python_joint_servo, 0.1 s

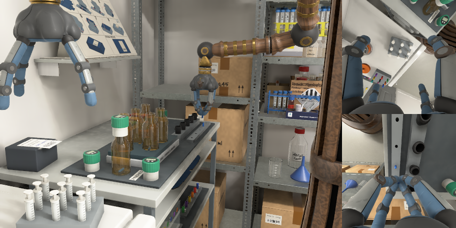R joints 93 41 -107 97 39 -83 46, 514 -448 85, 2 1 -100, 85 -53 2, 3, tips 0 -12 178, 10 0 179, 0 11 179, -12 0 178. L joints 94 58 -102 121 57 -97 118, 476 450 292, 0 0 -100, -1 -100 0, 195, tips 0 110 179, 110 0 179, 0 -110 179, -110 0 179. Torso joints 672. Base. Camera -71 910 398, 48 -85 -22, -87 -49 1
right.servo_j([1.628, 0.708, -1.869, 1.688, 0.675, -1.442, 0.802])
right.gripper.move(0.003)
right.move_thumb(0.000, -0.012, 0.178)
right.move_index(0.010, 0.000, 0.179)
right.move_middle(0.000, 0.011, 0.179)
right.move_ring(-0.012, 0.000, 0.178)
left.servo_j([1.641, 1.009, -1.777, 2.118, 0.988, -1.700, 2.059])
left.gripper.move(0.195)
left.move_thumb(0.000, 0.110, 0.179)
left.move_index(0.110, 0.000, 0.179)
left.move_middle(0.000, -0.110, 0.179)
left.move_ring(-0.110, 0.000, 0.179)
torso.move(0.672)
base.move(0.000, 0.000, 0.000)

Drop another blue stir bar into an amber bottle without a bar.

right.servo_j([1.615, 0.694, -1.892, 1.794, 0.649, -1.481, 0.873])
right.gripper.move(0.000)
right.move_thumb(0.000, -0.003, 0.173)
right.move_index(-0.005, 0.000, 0.170)
right.move_middle(0.000, -0.003, 0.170)
right.move_ring(0.002, 0.000, 0.170)
left.servo_j([1.641, 1.009, -1.778, 2.117, 0.987, -1.699, 2.058])
